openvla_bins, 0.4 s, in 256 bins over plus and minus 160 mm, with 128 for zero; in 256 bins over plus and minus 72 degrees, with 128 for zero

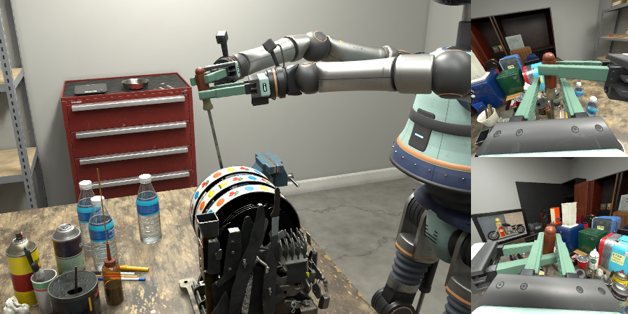R -73 -166 1045, -32 29 -90, -93 9 36, 22. L -66 -138 1052, -99 14 3, -2 -29 96, 40. Camera 1540, -2 -94 -35

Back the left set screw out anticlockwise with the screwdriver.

132 130 120 132 127 130 1 132 129 120 141 172 144 127
